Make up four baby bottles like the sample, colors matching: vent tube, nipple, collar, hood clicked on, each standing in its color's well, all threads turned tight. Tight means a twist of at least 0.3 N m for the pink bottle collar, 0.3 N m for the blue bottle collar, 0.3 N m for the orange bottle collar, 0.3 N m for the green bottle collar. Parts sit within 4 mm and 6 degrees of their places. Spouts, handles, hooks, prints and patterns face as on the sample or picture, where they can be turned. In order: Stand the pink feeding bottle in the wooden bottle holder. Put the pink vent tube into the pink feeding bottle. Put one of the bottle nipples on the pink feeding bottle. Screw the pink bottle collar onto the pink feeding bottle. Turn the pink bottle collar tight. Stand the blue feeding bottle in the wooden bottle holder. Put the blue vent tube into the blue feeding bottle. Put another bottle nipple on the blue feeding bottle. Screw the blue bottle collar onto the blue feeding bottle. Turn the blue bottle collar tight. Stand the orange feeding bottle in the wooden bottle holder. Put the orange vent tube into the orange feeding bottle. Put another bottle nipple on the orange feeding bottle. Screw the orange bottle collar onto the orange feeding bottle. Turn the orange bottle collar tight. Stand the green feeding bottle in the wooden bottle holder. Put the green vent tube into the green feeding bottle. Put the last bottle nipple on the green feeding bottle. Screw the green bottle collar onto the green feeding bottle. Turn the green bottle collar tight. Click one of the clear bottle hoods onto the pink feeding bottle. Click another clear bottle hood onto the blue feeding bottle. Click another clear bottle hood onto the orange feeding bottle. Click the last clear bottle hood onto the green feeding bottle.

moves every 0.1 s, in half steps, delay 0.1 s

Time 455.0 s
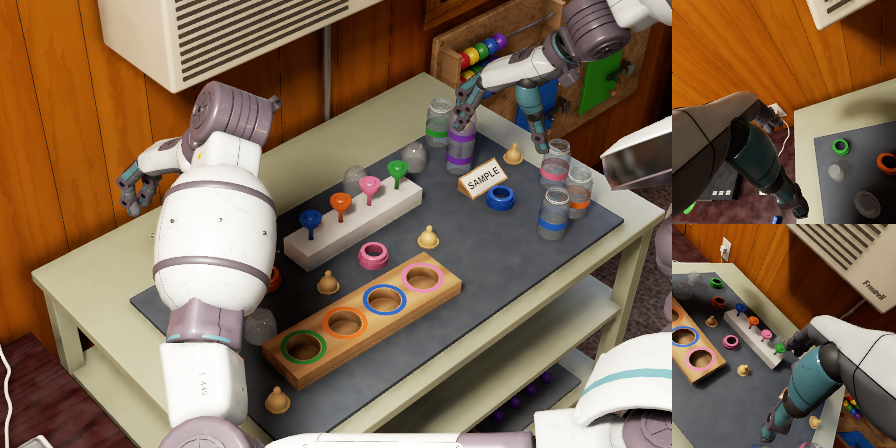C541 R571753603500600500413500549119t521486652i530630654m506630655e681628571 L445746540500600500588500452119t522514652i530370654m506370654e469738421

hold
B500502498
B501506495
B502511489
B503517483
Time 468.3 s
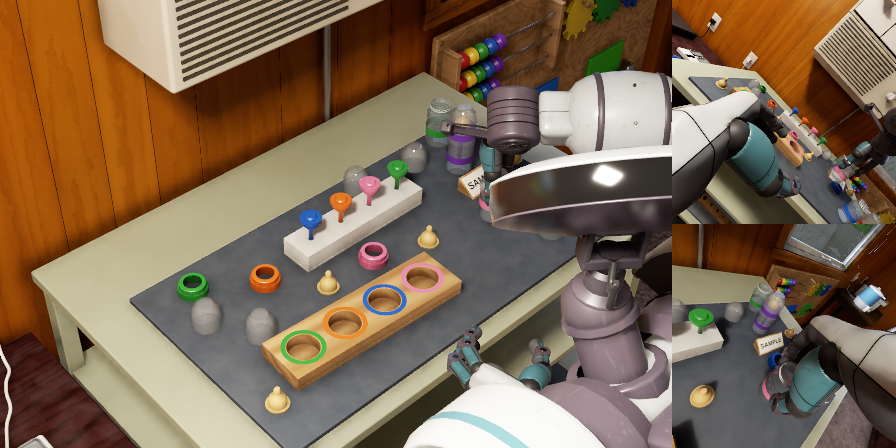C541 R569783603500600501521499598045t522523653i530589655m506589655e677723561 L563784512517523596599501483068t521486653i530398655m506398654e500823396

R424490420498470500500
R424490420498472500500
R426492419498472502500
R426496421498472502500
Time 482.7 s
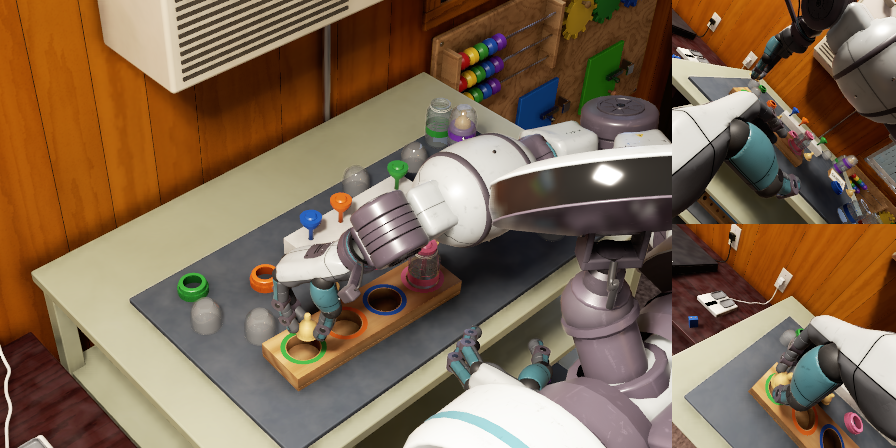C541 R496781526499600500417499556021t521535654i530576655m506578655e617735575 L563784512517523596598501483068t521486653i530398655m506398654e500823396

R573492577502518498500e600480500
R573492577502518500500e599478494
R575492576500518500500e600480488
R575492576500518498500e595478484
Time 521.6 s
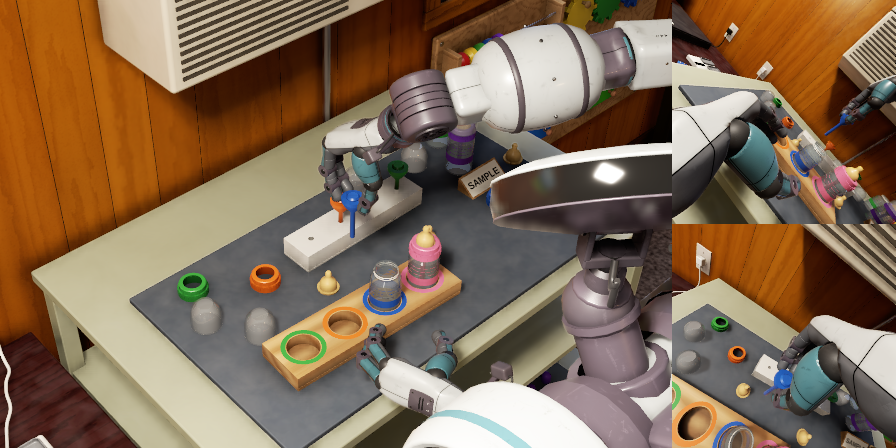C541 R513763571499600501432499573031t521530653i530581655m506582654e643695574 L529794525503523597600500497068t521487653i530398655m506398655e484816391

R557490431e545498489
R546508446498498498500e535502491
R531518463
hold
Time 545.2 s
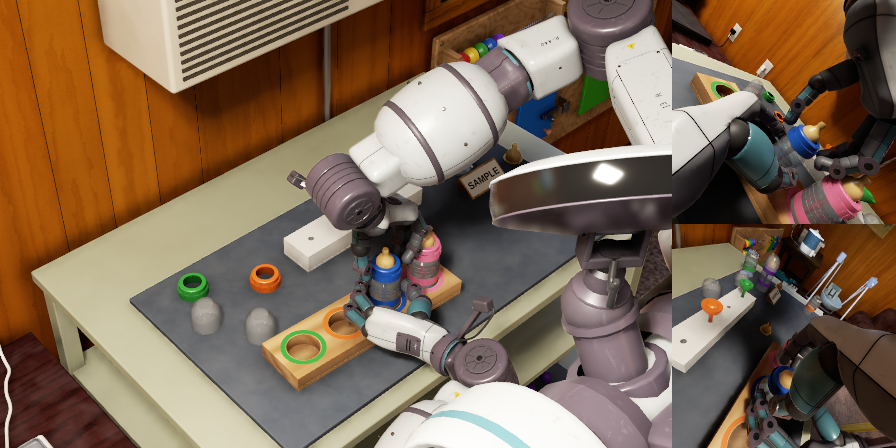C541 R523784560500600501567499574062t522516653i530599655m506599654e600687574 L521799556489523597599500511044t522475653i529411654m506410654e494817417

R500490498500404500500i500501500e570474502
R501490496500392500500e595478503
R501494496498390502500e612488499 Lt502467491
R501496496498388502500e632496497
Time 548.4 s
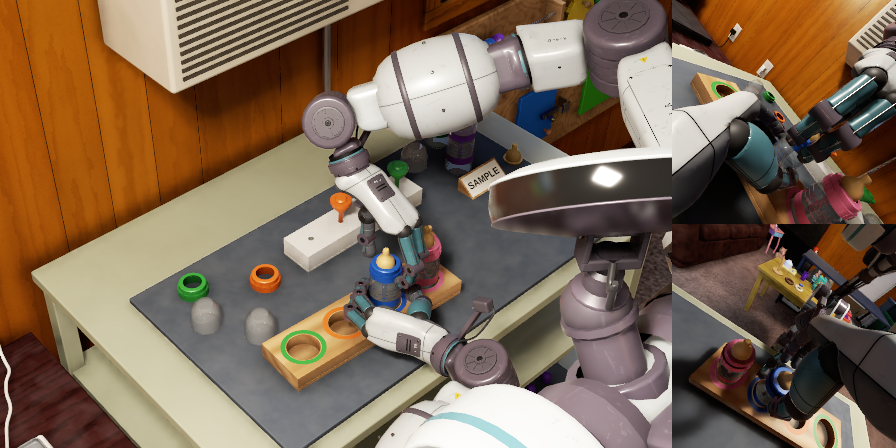C541 R524784559500600499579499439063t522516653i530600655m506600654e602695576 L521799556489523597599500511044t522475653i529411654m506410654e494818417

R499506504504442497500
R498502502504474497500
hold
R500500502
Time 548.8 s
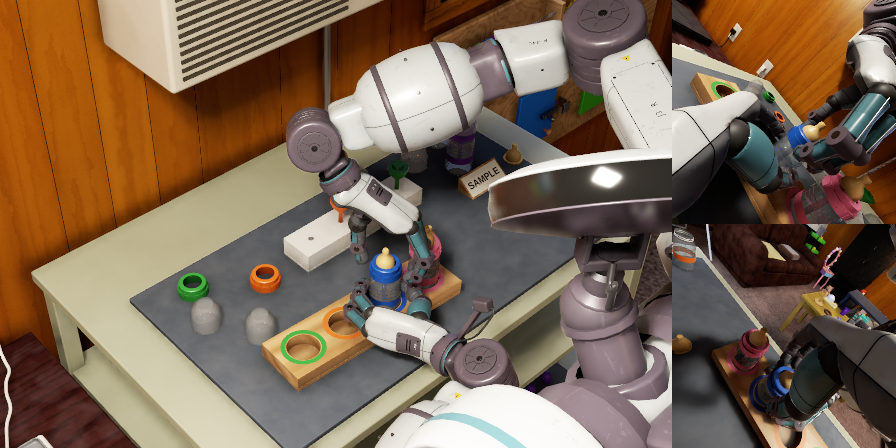C541 R524785560502600500592498462063t522516653i530600655m506600654e598695575 L521798556489523597599500511044t522475653i529411654m506410654e494818417

hold
hold
R500502498t500502500i500498500m500498500
R498504498t500505500i500495500m500495500
R498504498500500502500t500505500i500495500
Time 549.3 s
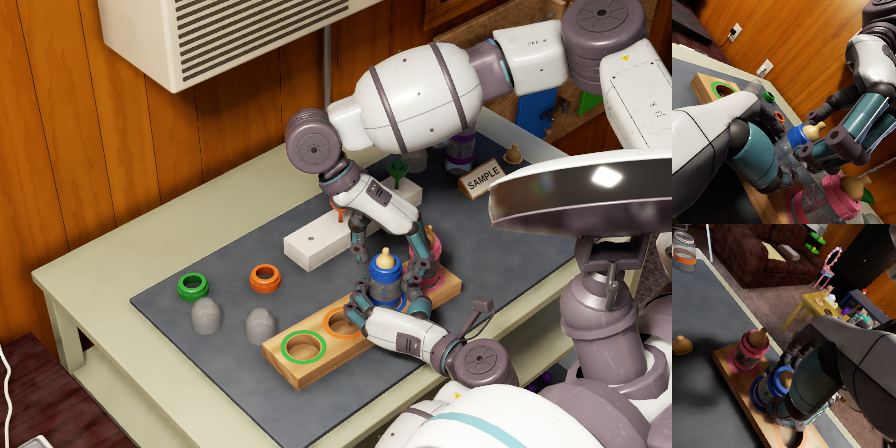C541 R524785560502600501592498462059t522518653i530598655m506598654e597695575 L521798556489523597599500511044t522475653i529411654m506410654e494818417

Rt500505500i500495500m500495500
Rt500504500i500495500m500495500
Rt500504500i500495500m500495500
Rt500504500i500495500m500495500 Lt501467491m500510498
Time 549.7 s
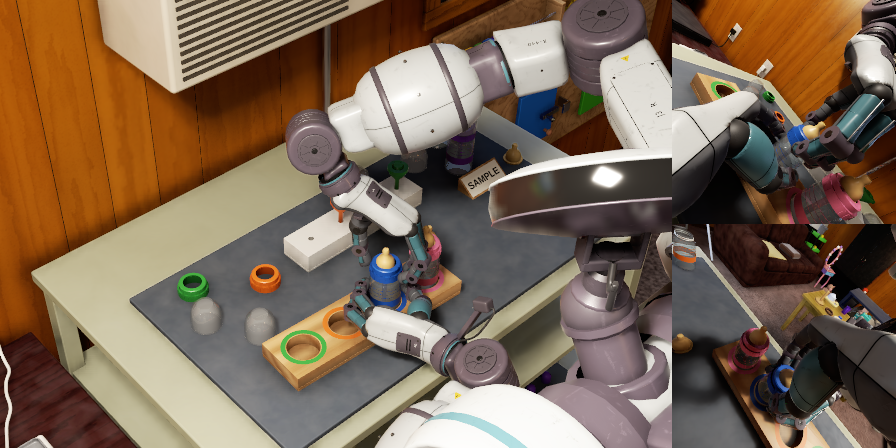C541 R524786560501600501592499462047t522523653i530591655m506591654e598695575 L522798556489523597599500511044t522475653i529411654m506410654e494818417

R500500500500504500500t500499500i500499500m500495500
R502502500500528500500t500510498i500493499m500497499
R502504500500556500500t501523495i500486497m500494498e526508505
R502504500500580500500t503533491i499480494m500491496
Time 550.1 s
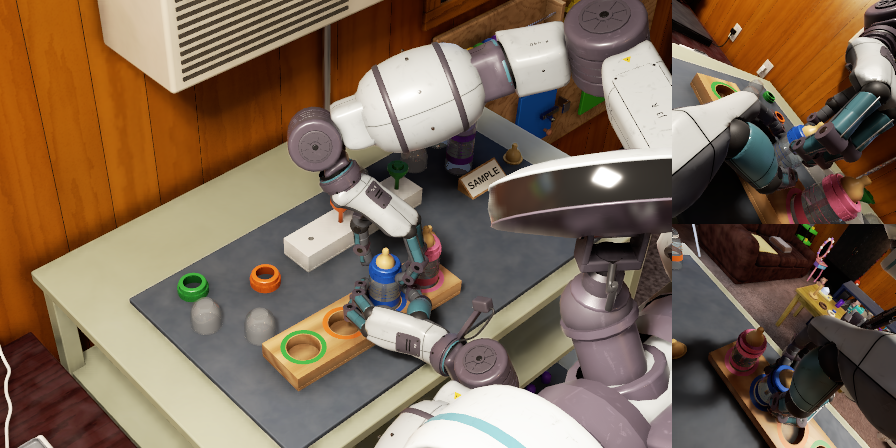C541 R524786559501600501583499444043t522525653i530589655m506590654e600696576 L521798556489523597599500511044t521475653i529411654m505409655e494818417

R500502500500596500500m500490497e561514508
R500502500498602500500t503532492i499479495m501488497e577510506
R500502498498604500500
R500502498498604502500e598506500 Le502500500
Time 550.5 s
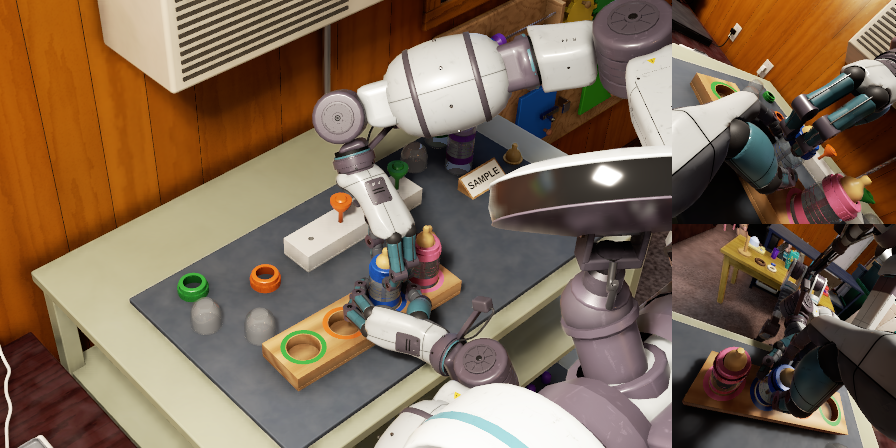C541 R524786559503600501528500404042t522526653i530588655m506589654e614698577 L521798556489523597599500511044t521475653i529410654m505409655e494817417

R500502498498606502500
R500502500498606502500e609498492
R500502500498604502500
R498502500500600502500e598486482
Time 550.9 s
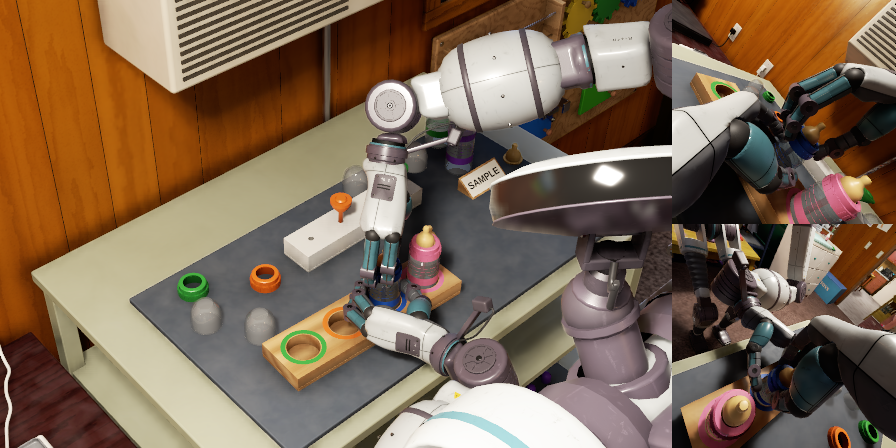C541 R524786558503600499455501411042t522526653i530588655m506589654e635697576 L521798556489523597599500511044t521475653i529410654m505409655e494817417

R498502500500596502500e586476480 Le502500500
R498502500501584504500
R498502500501570504500e545466482
R498502500502562502500
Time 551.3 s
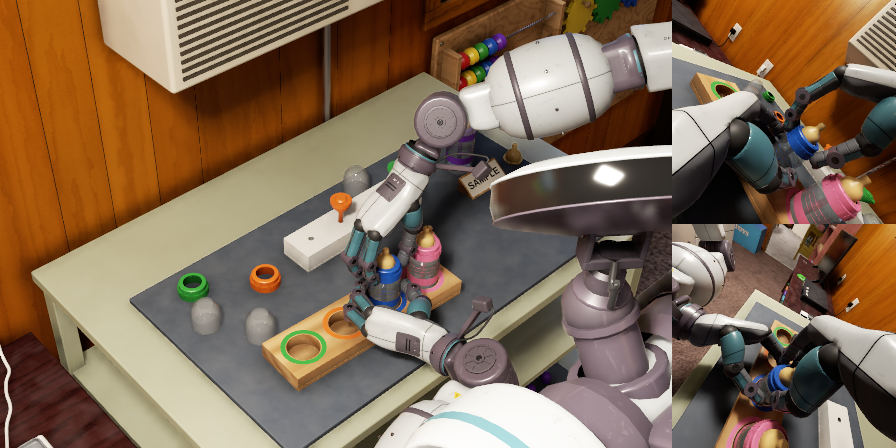C541 R524786558501600498412500453042t522526653i530588655m506589654e648691572 L521798556489523597599500511044t521475653i529410654m505409655e494818417

R498502500502558502500
R498502500500552502500e510462490
R498502502500548500500e513486495
R498502502500546500500e516516499
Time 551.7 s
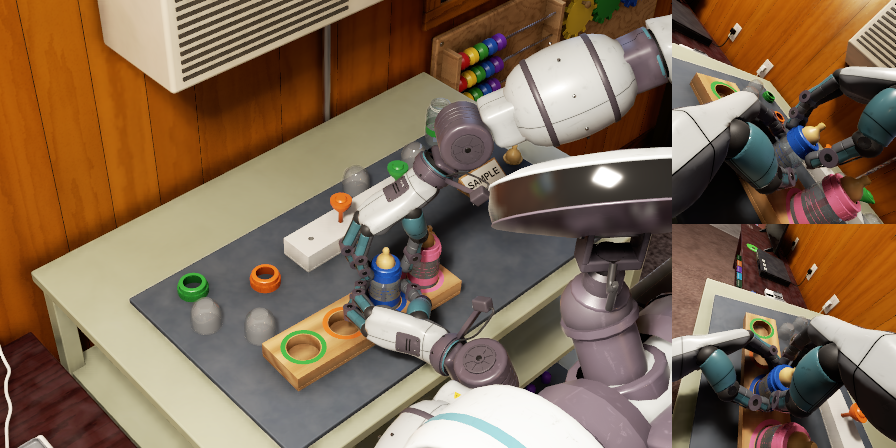C541 R523786558501600498401500490042t522526653i530588655m506589654e651684570 L521798556489523597599500511044t521475653i529410654m505409655e494817417

R498502500500546500500e525542501
R498504500500552500500e525562503
R498502502502560500500e522568506
R499502504502566502500
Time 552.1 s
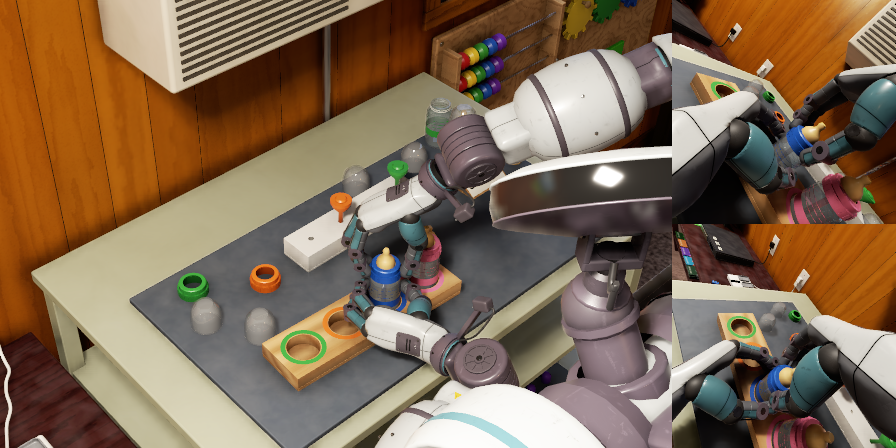C541 R523787558501600498404501526042t522525653i530588655m506589654e655695570 L521798556489523597599500511044t521475653i529410654m505409655e494818417

R499502504502572502500
R498504502502580500500e450516516 Lt504467491
R496502503502586500500
R496502503502594498500e403502524
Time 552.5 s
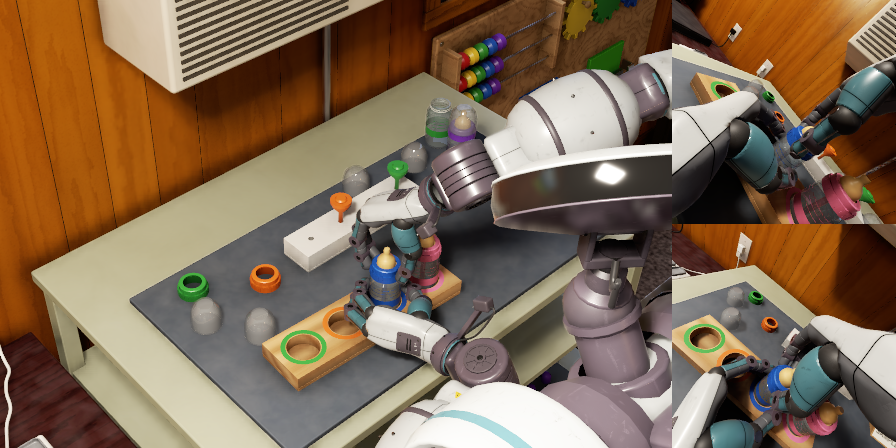C541 R523787558499600499432500573042t522525653i530587655m506589654e647700573 L522798556489523597599500511044t521475653i529410654m505409655e494817417

R499502504502596498500e388494523
R501502504502586498500
R500502502504570497500
R500502502501556496500t506534491e420490506
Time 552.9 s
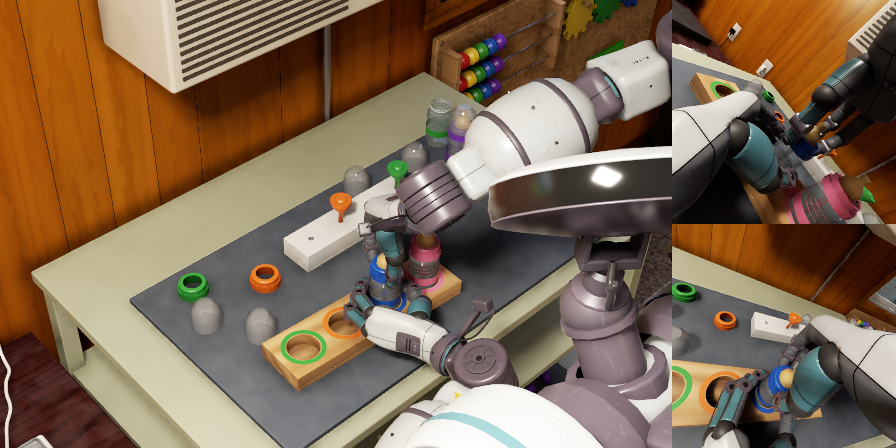C541 R523786559498600500485500599042t516525653i531586655m506589654e629700577 L522798556490523597599500511044t520475653i530410654m505409655e494818417

R503502504501548496500t510534491i499482495
R503502504501542496500t515533491e447490503
R504502501501534496500
R504502501499522496500t520534492m499487496 Lm500513496
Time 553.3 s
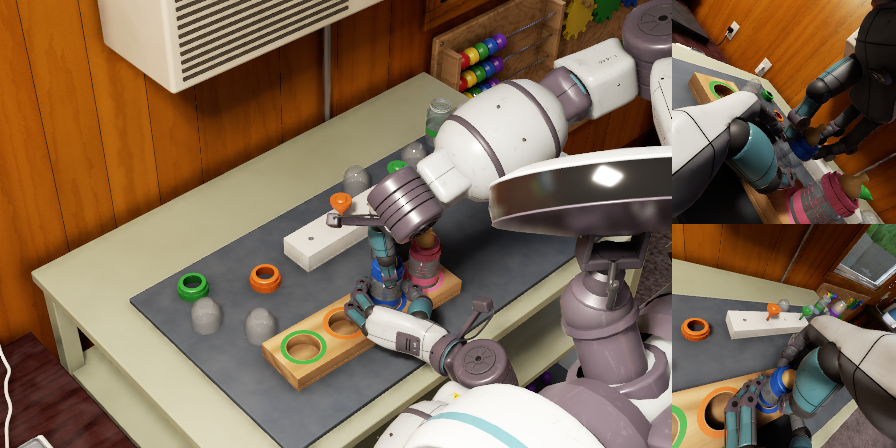C541 R523786559499600501512499599041t509526652i532584654m507590655e618698577 L522798556491523597600500509045t519474653i530410655m506408656e493817417

R504502501500512498500t522534492i497484495
Rt524534491
Lt507468491
Rt516523496i498490497m499491497 Lt504479496i500515497m500509498
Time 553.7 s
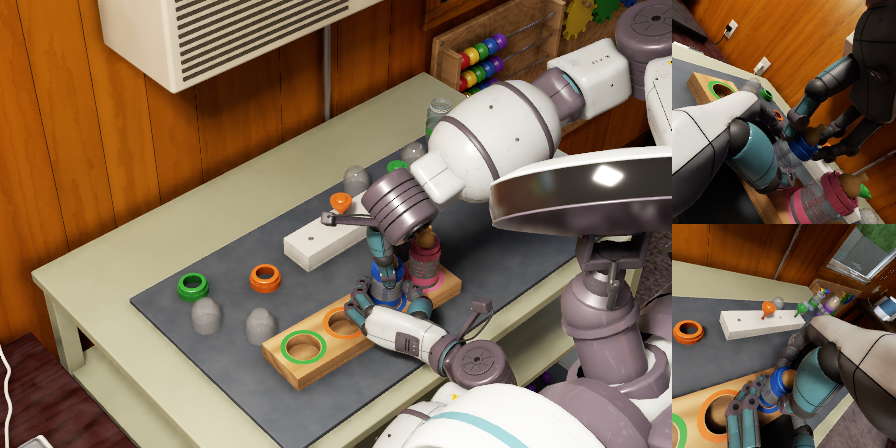C541 R523786559499600501514499599040t510526652i532584654m506590654e618699577 L522798556492523597600500508045t519474653i530410655m506408656e493817416

R503502504498508498500t504505500i499497500m500498500 Lt501495499i500503499m500502499
R503502504498510498500t499500500i500501500m500501500 Lt500501500i500499500m500499500
Rt500499500
Rm500501500 Lt500499500i500499500m500499500
